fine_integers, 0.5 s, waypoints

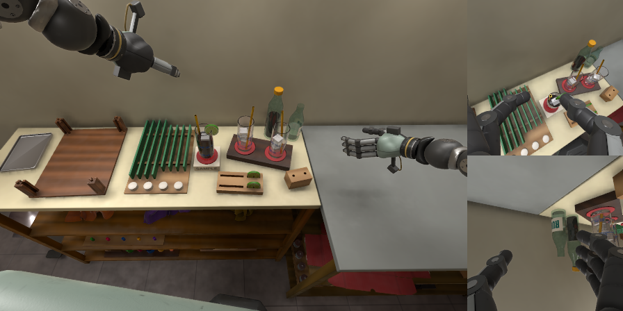R 697 -333 159, 63 57 -52, -69 73 -3, 90, tips 0 -56 145, 23 51 146, 0 51 147, -23 52 147. L 617 253 412, 66 -27 -70, -38 -92 0, 41, tips 0 30 145, 23 -103 129, 0 -29 146, -23 -103 129. Base. Head 8 52. Camera 129 10 725, 61 9 -79, 14 -99 0
69677,-33316,15918,-8101,19874,4109,8987,0,-5649,14546,2303,5127,14646,0,5109,14683,-2303,5161,14675,61734,25307,41241,27167,-5368,11345,4105,0,3012,14463,2303,-10277,12891,0,-2863,14602,-2303,-10277,12891,0,0,0,1396,9081

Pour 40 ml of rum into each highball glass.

75277,-20954,10892,-5656,18962,3529,8731,0,-5383,14489,2303,5024,14646,0,5136,14632,-2303,4971,14677,61756,25341,41188,27196,-5368,11351,4130,0,3026,14458,2303,-10276,12915,0,-2871,14596,-2303,-10277,12915,2,5,4,1425,9068
